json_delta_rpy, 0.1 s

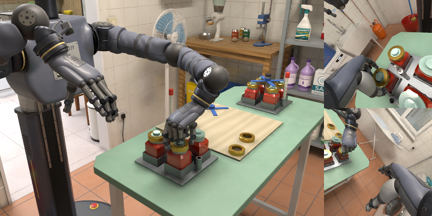R 490 -226 287, 1 0 -100, 94 34 0, 96, tips 15 -12 123, 21 106 124, 4 106 125, -13 107 122, -28 104 102. L 570 29 108, 0 0 -100, 55 83 0, 42, tips 15 -8 125, 15 -86 126, 6 -44 70, -10 -41 62, -22 -40 56. Base. Camera 990 -634 557, -54 74 -39, 81 59 -1

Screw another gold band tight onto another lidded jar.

{"left": {"rotation": {"roll": 0.0, "pitch": -0.2, "yaw": 10.7}}}
